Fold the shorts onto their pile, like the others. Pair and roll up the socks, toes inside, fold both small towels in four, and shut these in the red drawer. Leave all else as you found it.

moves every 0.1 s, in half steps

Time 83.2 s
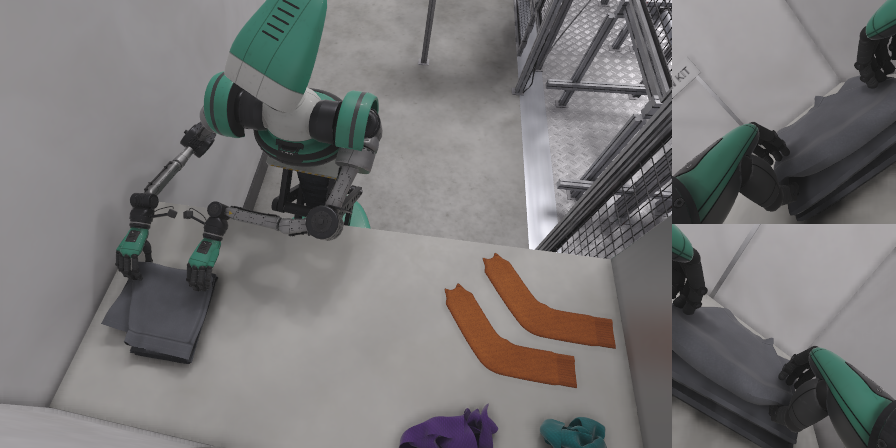C560 R329761362492585448488447416035t515522624i521572625m504572625r488572622l472574609e353753488 L377760353484585449525553581040t514483624i521428626m504428625r487428621l473426609e476729381

R503494513 L503494513t500500501
R503494516 L503492516t501498500
R504490520 L503490519t501495500
R506488522 L506488522t501495500
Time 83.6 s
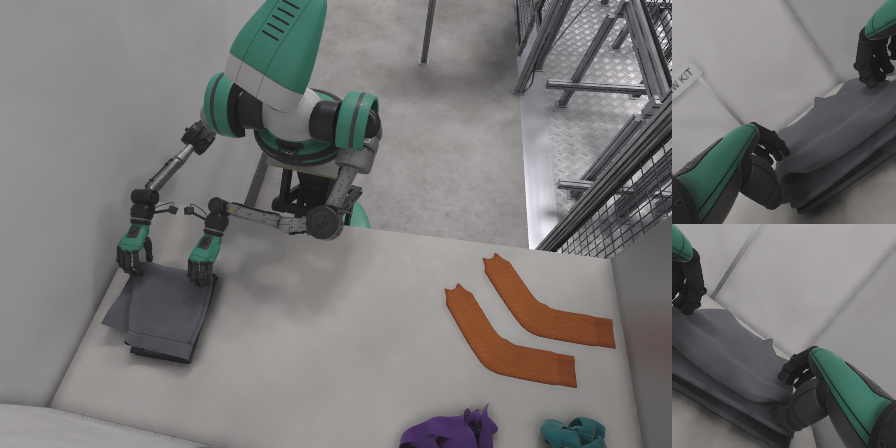C560 R330760365492585447488447416034t515522624i521572625m504572625r488572622l472574609e354753491 L378759356484585449525553581038t514482625i521429626m504428625r487428621l473426609e476730381

R510486526 L514484525
R517482528 L525482526e515494490
R519474531 L531476529
R519470534 L532472530
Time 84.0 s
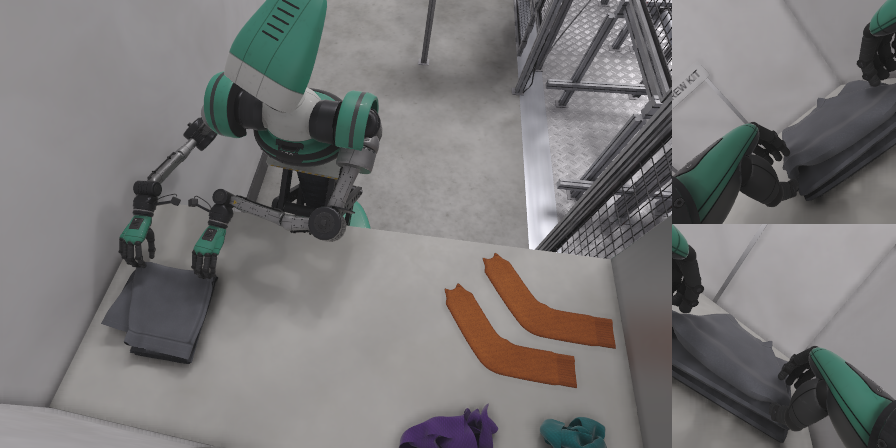C560 R333756371492585447488447416034t515522624i521572625m504572625r488572622l472574609e355752496 L382755362484585449525553581035t515478625i521429626m504428625r487428621l473426609e478729379

R519468534 L530466532
R519464534 L530464532500500500500
R518466530 L529466527
R517470522 L527470519
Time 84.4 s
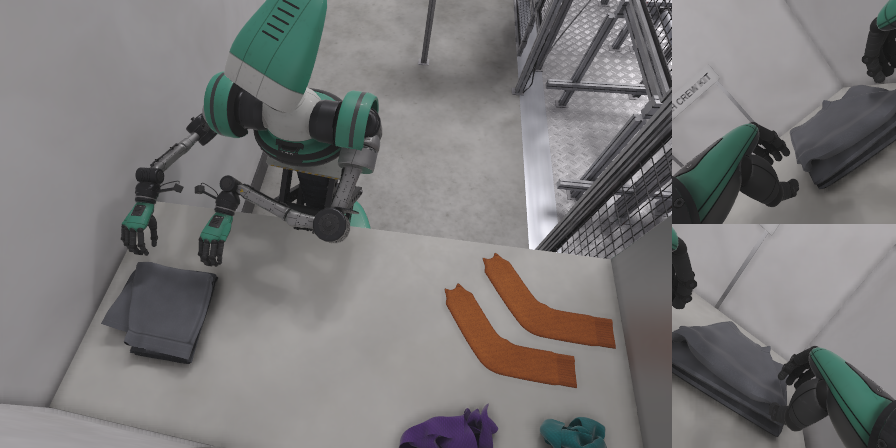C560 R337749378492585447488447416034t515522624i521572625m504572625r488572622l472574609e357752501 L389748368484585449525553581035t515478625i521429626m504428625r487428621l473426609e481728378

R511482512 L516482510
hold
hold
hold
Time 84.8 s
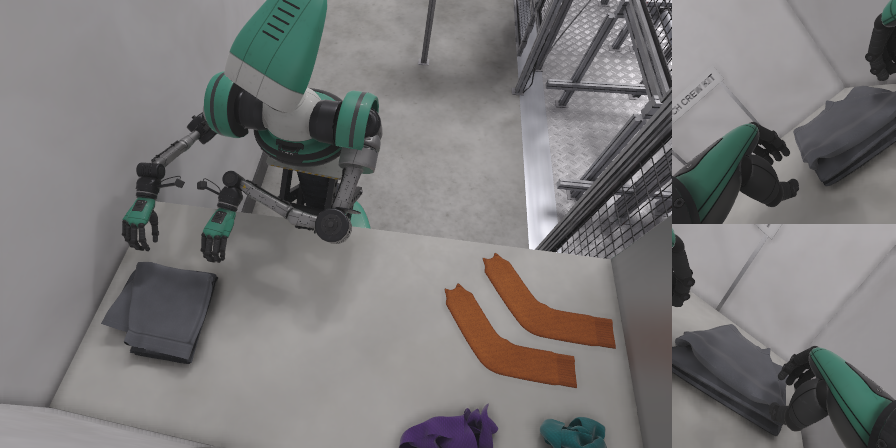C560 R338747380492585447488447416034t515522624i521572625m504572625r488572622l472574609e357751502 L391746369484585449525553581035t515478625i521429626m504428625r487428621l473426609e482728377

hold
hold
Lt505498500i500496500m500499501
Lt529484497i501478499m500487503r500495501l500499500
Lt548464485i503455492m499461502r499478502l497491499
